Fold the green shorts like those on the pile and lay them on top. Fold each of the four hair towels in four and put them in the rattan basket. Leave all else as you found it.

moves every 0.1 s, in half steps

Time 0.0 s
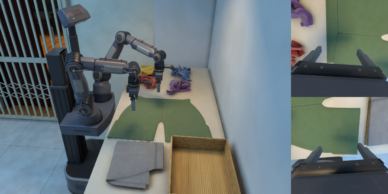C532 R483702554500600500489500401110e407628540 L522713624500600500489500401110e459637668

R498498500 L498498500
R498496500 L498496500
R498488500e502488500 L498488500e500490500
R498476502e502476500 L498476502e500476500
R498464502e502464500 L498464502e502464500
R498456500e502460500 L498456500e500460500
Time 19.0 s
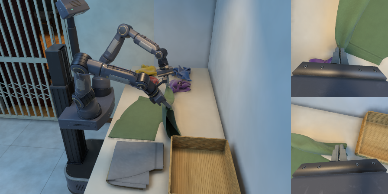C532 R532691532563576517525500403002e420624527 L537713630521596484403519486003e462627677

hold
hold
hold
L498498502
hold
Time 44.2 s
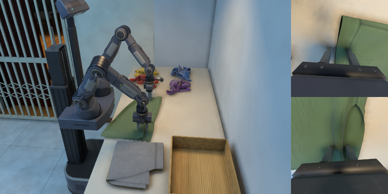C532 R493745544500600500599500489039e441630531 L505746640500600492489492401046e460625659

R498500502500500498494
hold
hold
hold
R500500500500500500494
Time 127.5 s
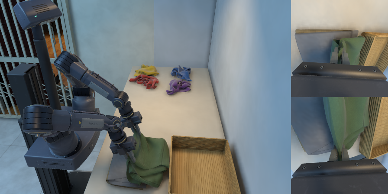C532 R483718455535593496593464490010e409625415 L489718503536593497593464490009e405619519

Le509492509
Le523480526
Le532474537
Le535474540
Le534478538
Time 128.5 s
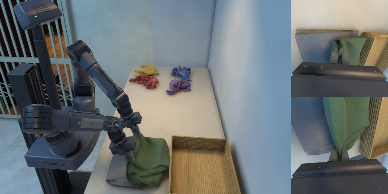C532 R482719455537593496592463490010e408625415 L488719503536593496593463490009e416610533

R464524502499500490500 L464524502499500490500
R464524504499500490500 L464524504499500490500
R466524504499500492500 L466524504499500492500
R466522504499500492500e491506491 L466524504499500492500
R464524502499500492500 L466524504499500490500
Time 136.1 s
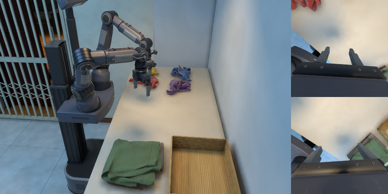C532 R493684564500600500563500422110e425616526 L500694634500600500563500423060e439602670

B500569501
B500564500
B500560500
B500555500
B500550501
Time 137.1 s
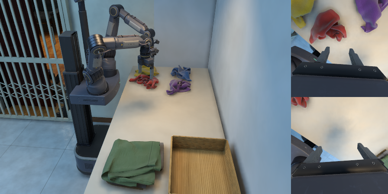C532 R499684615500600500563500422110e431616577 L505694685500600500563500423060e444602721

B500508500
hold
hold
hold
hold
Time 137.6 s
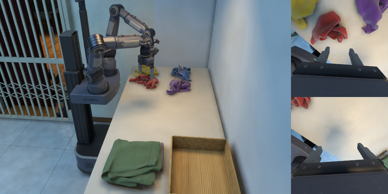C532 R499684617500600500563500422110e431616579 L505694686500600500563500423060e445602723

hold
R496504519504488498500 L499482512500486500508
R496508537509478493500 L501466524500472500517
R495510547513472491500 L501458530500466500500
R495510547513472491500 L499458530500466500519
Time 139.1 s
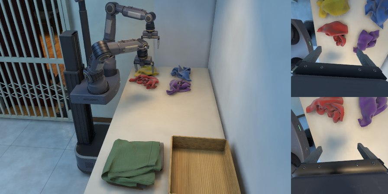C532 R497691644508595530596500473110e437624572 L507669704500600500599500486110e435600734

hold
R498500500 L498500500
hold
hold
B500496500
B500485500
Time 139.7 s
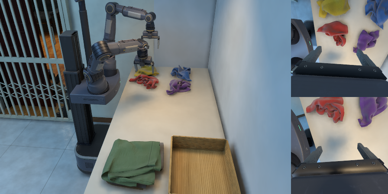C532 R497691644508595529596500473110e437624572 L507669703500600500599500486110e435600733

B500469500
B500455500
B500445500
B500443500
B500446500
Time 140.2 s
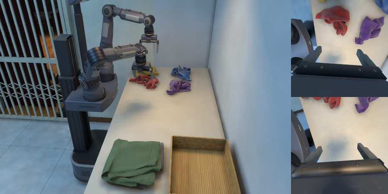C532 R494691618508595530596500473110e435624549 L505669677500600500599500486110e433600711

B500453500
B500466500
B500482500
hold
hold
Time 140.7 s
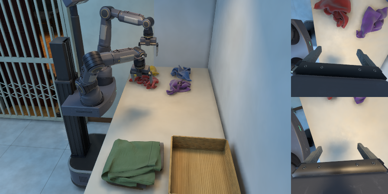C532 R493691607508595530596500473110e433624535 L503669666500600500599500486110e432600696

hold
hold
hold
hold
hold
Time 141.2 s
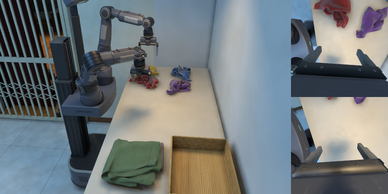C532 R493691607508595530596500473110e433624535 L503669666500600500599500486110e432600696

R497502494510498497496 L478528523500496498493
R496506486520496496493 L461556545500490498486
R496508482526494495500 L450572556500488498500
R496508484526494495500 L452570554500488498484
R496508484526494495496 L452570554500488498500
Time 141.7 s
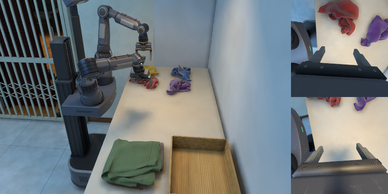C532 R492693603510588547597501477099e428630527 L494684677501600500600499495088e426600706

R496508482526494495492 L450570554500488496493
R496508482526494495500 L450570554502488496500
R496508482526494495496 L452572556502488498492
R496508482524494495500 L452572556500488498500
R496508482524494495496 L452570556500486498493
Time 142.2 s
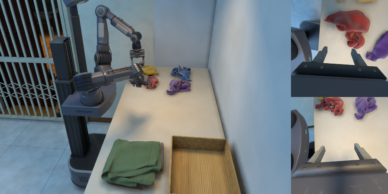C532 R492695598511575565598501482087e422644516 L482703691504600500600496506067e419603717

R496506484526494495500 L450570556500486498500
R496506482526494495497 L450570556502488498493
R496506482524496495500 L452568554502490496500
R496506480526494495496 L452572554502488496493
R496504482526494495500 L452570554500488498500
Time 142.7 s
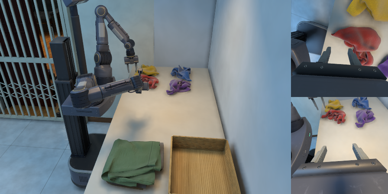C532 R491697594510557581599500488080e418661508 L469722705506600501598493517052e416604720

R496506482524494495500e484574482 L455572551500488498500
R495504490514496498500e493546491 L471574531
R498502496e498520496 L487582513
R500498500500500500500 L498568504e636522457
L500536504e569518484
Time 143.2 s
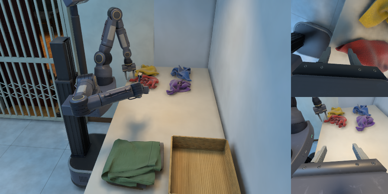C532 R491698591509550586599500490080e416671506 L465740710506600501598493521052e442604707

Le518504496
hold
hold
hold
L498506500
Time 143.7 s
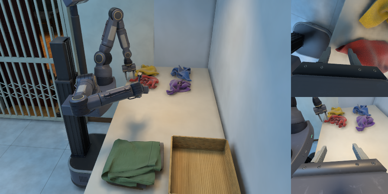C532 R491698592509550586599500490080e416671506 L465740711507600501598493521052e444605707

L498514500502500498500
L498520500502500496500
L498520500
L498518500500500496500
L498516500
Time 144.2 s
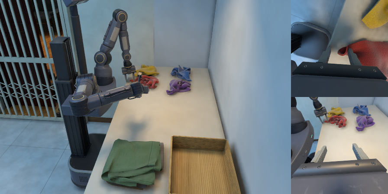C532 R491698592509550586599500490080e416671506 L465745710510599502597490521052e451608708

L498510500
hold
hold
L498504500500500500493
hold
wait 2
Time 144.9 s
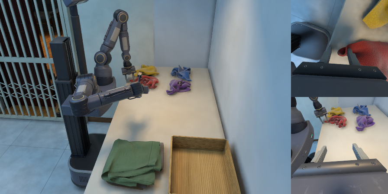C532 R491698591509550586599500490080e416671506 L465746710511599502597489521046e453609708

L498502502500500500494
L500502502
L502502502500500498493
L506502503500500496500
L504502504502500496493
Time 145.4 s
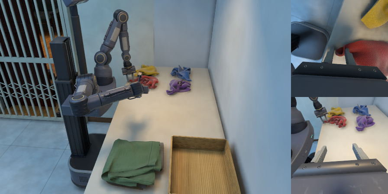C532 R491698591509550586599500490080e416671506 L466745711513599502597487521033e453609709

L506502503502500496500
L504502502502500496493
L506502503502500496500
L504504504500500496493
L508504503
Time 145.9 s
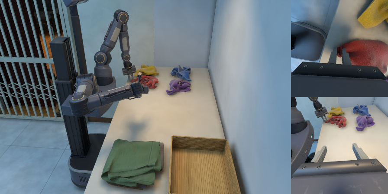C532 R491698591509550586599500490080e416671506 L468745711517598504596482520014e453610709

L506504503500500500494
L508506503
L506506503
L508506503
L509508505
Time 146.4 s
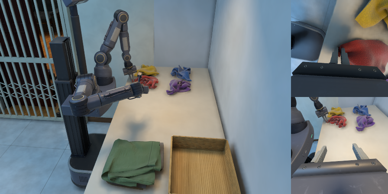C532 R491698591509550586599500490080e416671506 L469745711517598504596482520008e454610709

L506506503
hold
L504508504
hold
hold
L512478499499504510500
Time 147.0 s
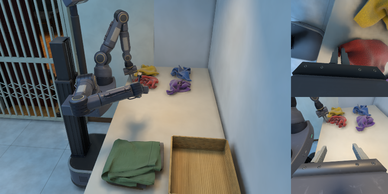C532 R491698591509550586599500490080e416671506 L470745712517598504596482520008e454610709

L521450494496508519500
L525432489494510523500e426466484
L523426489494508523500e432474501
L534422484494508515500
L548420479493508507500
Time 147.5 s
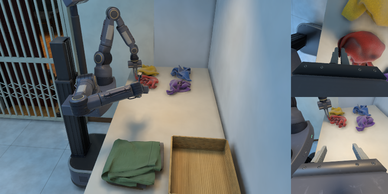C532 R491697592509550586599500490080e416671506 L477729709501600499599499514007e437603707

L555420474490508501500
R498500500 L557420474490508499500
L557420474490508499500
L555422474490506499500
L555424474490506499500
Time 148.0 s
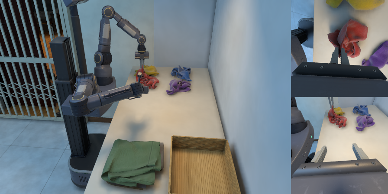C532 R491698591509550586599500490080e416671506 L492708702500600491600500507007e430602710

L553422474490508499500
L539420470490508499500
L522416465488506499500
L514412462488506499500
L514412464488506499500
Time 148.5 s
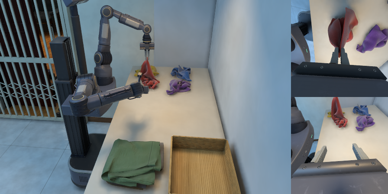C532 R491698591509550586599500490080e416671506 L501687693500598481600500501007e428602710

L514414462488506499500
L514414462488506499500
L514414462488506499500
L512414464488506501500
L514412462488506501500
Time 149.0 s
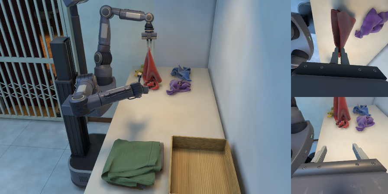C532 R491698591509550586599500490080e416671506 L505665683499596471600500496007e428602710

R498498500500500500506 L512414462488506501500
R501498494504500500500 L504428461488504499500
R505496487510500499512 L497438458490502499500
R506496483512500499500 L493444454490502501500
R506496481512500499506 L493444454490502501500
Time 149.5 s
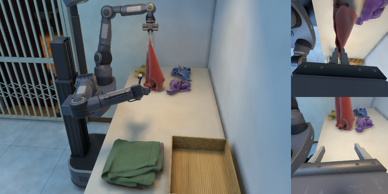C532 R492697589509545589599500490092e415675505 L507646672497593462600500493007e431601706

R506496483512500499500 L493448456490502501500
R506496483512500499506 L493446456490502501500
R506496483510500499500 L493446456490502501500
R506496481510500499506 L493444454488502501500
R504496481512500499500 L493446456488502499500
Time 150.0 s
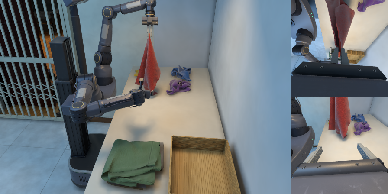C532 R494697584509536593599500490110e414681505 L505632661496589454600500491007e434601703

R506496483512500499500 L494448460490502499500
L495466474494502501500
hold
R498498502
hold
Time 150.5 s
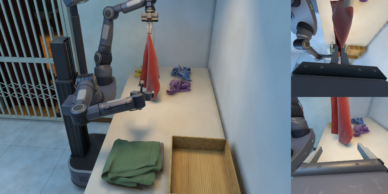C532 R495696582510531595599500490110e414685505 L505625655495587451599500490007e436601700

hold
hold
hold
L496500504
hold
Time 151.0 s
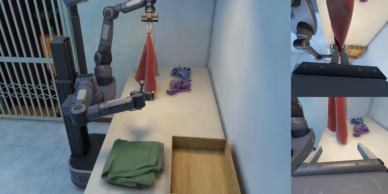C532 R495696582510531595599500490110e414685505 L505625655495587451599500490007e436601701

hold
hold
hold
hold
hold
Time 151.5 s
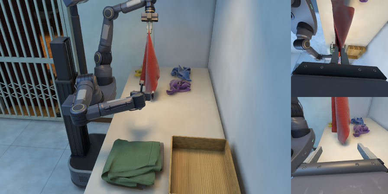C532 R495696582510531595599500490110e414685505 L505626655495587451599500490007e436601701

hold
hold
hold
hold
hold
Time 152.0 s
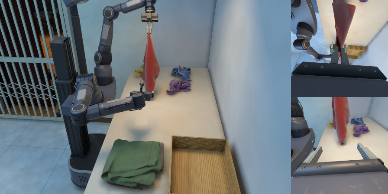C532 R495696582510531595599500490110e414685505 L505626655495587451599500490007e436601701

hold
hold
hold
hold
hold
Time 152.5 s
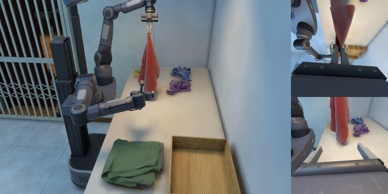C532 R495696582510531595599500490110e414685505 L505626655495587451599500490007e436601701

hold
hold
hold
hold
hold
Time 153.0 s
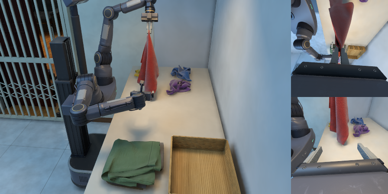C532 R495696582510531595599500490110e414685505 L505626655495587451599500490007e436601701

hold
hold
hold
hold
hold
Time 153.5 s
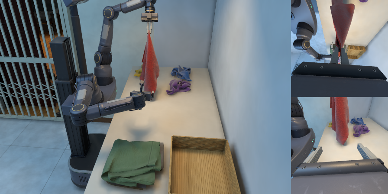C532 R495696582510531595599500490110e414685505 L505626655495587451599500490007e436601701

hold
hold
hold
hold
hold
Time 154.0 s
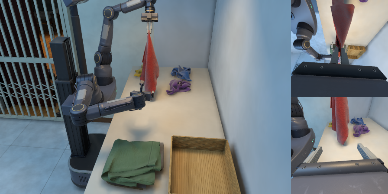C532 R495696582510531595599500490110e414685505 L505626655495587451599500490007e436601701

hold
hold
hold
hold
hold
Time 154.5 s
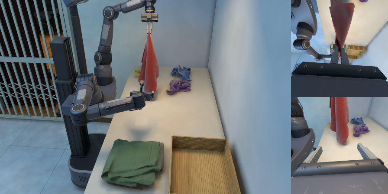C532 R495696582510531595599500490110e414685505 L505626655495587451599500490007e436601701

hold
hold
hold
hold
hold
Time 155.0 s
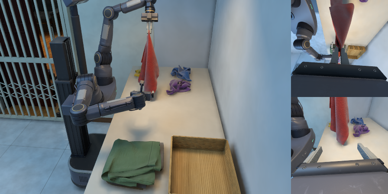C532 R495696582510531595599500490110e414685505 L505626655495587451599500490007e436601701

hold
hold
hold
hold
hold
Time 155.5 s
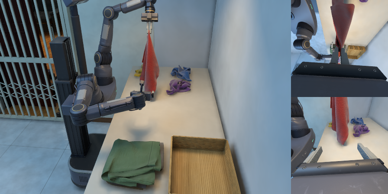C532 R495696582510531595599500490110e414685505 L505626655495587451599500490007e436601701

hold
hold
hold
hold
hold
